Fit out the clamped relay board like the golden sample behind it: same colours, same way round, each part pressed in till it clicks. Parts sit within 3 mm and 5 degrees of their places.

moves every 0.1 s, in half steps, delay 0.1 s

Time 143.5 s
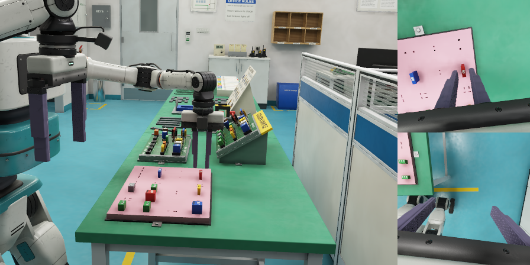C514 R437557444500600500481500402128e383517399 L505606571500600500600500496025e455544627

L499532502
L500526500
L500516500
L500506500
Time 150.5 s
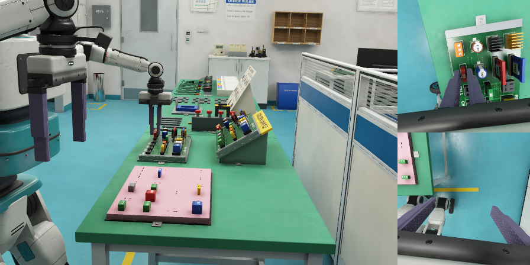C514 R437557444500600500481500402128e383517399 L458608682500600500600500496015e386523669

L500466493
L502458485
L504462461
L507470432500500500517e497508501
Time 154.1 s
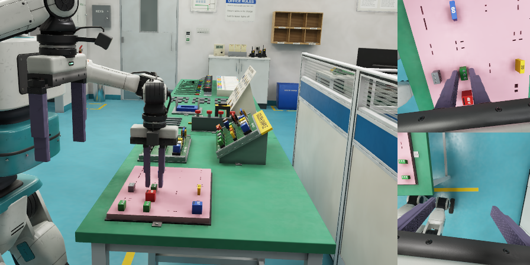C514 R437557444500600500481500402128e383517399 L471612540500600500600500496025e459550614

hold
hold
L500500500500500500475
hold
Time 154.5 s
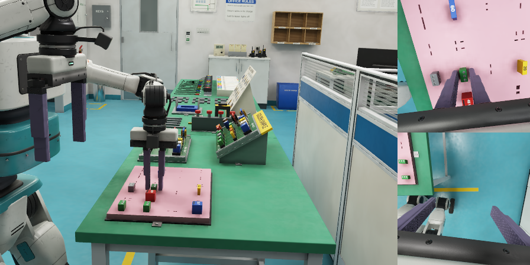C514 R437557444500600500481500402128e383517399 L471613540500600500600500496016e459551614

hold
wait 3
L500488500
L500474500
L500458500
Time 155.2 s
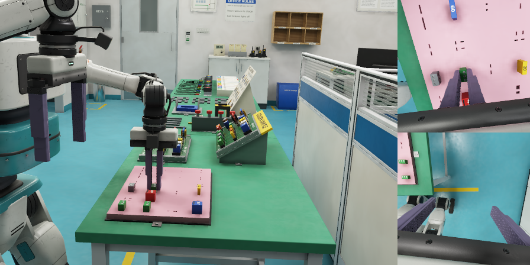C514 R437557444500600500481500402128e383517399 L471611540500600500600500496014e459550614

L498448503
L497442517e504466514
L498444536
L495454564
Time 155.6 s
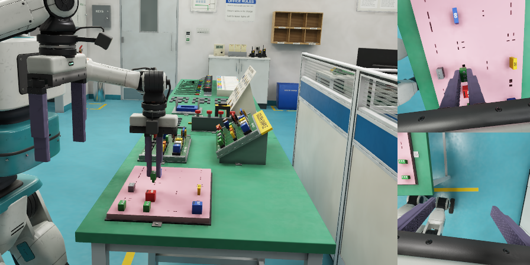C514 R437558444500600500481500402128e383517399 L471600543501600500600499496014e459543618

L491470590
L489486610
L486496619
L486500622
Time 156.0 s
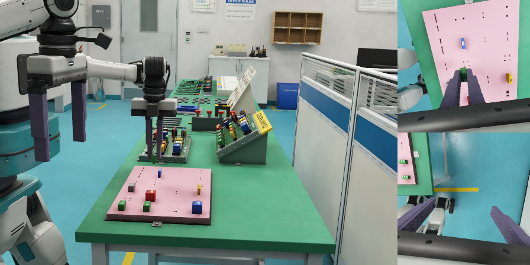C514 R437557444500600500481500402128e383517399 L469595563501600499600499496014e449541638

L487502625
L487500625
L488500623
L488500623502500501500
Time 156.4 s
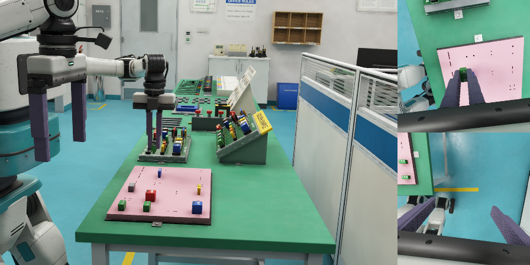C514 R437557444500600500481500402128e383517399 L466595586500600499600500496014e433538654

L488500623
L487500625
L487500625
L487500625
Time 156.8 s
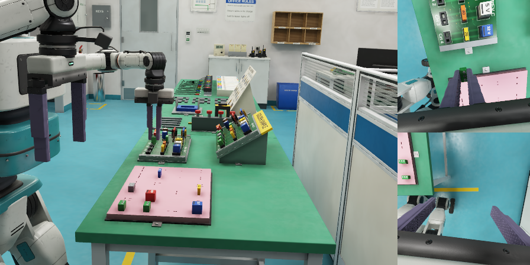C514 R437557444500600500481500402128e383517399 L463595617500600499600500496014e404529667

L488500623
L488500623e431482506
L486500622
L487504617
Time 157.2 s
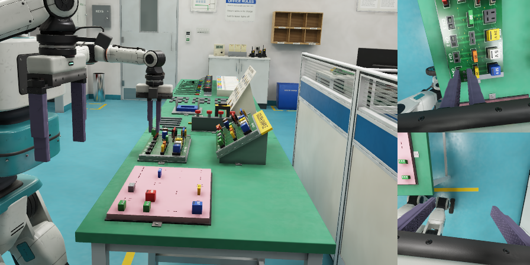C514 R437557444500600500481500402128e383517399 L460595644500600499600500496014e388524669

L489510610
L492522588
L494534561
L497536533
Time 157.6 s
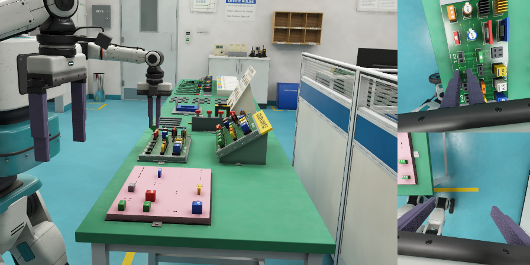C514 R437557444500600500481500402128e383517399 L458597663500600499600500496014e384523669

L499534513
L499530502
L500522500
L501512498
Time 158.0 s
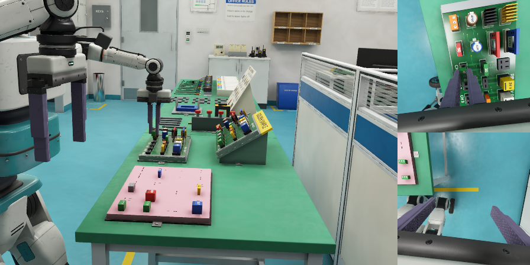C514 R437557444500600500481500402128e383517399 L458605668500600500600500496014e384522669

L501506498
hold
L500500500
hold
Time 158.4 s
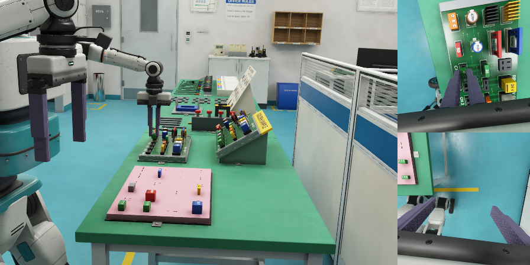C514 R437557444500600500481500402128e383517399 L458606668500600500600500496014e384522669

hold
L500502500
L499506502
L499510502
L500514500
L500522500
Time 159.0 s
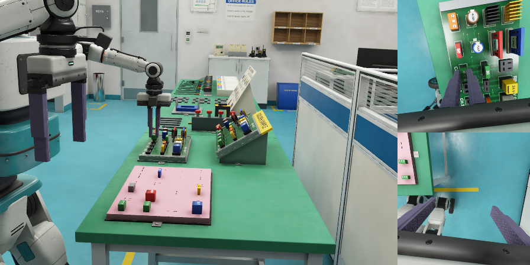C514 R437557444500600500481500402128e383517399 L458608668500600500600500496014e385523669

L500528500
L500530500
L500538500
L500540500
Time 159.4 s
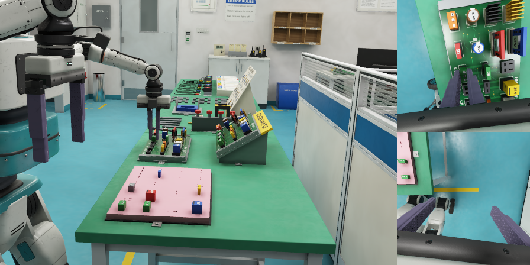C514 R437558443500600500481500402128e383517399 L458610668501600500600499496014e385522669

hold
hold
L500518500
L500502500e493504500
L500498500e497508501
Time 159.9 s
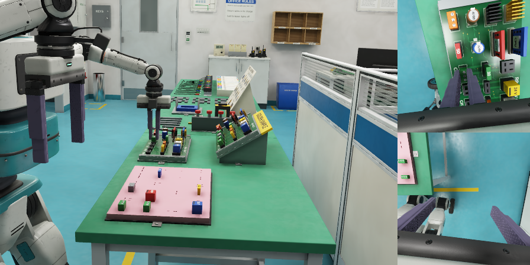C514 R437558444500600500481500402128e383517399 L458610668500600500600500496014e385523669

hold
hold
hold
L500498500500500500510
L500498500500500500507
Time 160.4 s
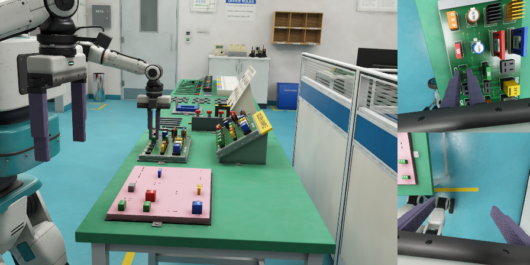C514 R437557444500600500481500402128e383517399 L458610668500600500600500496014e385524669

hold
hold
L500498500
L500490500
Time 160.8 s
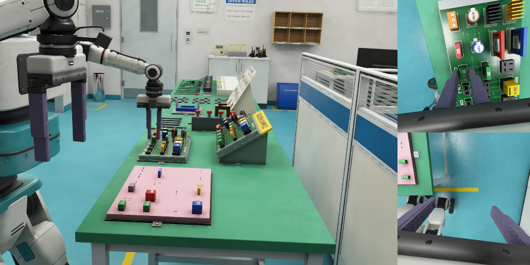C514 R437557444500600500481500402128e383517399 L458609668500600500600500496022e385523669

L500478500
L500464493
L498456483
L498458460
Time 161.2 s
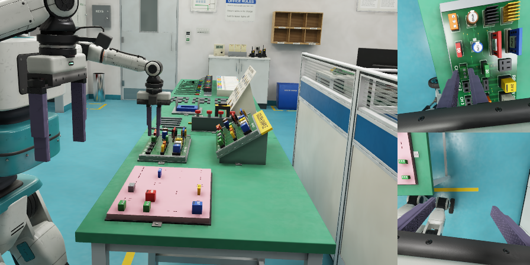C514 R437557444500600500481500402128e383517399 L458603667500600500600500496021e383523669

L499466434500500500510
L498480404
L497494382
L497500371499500502500
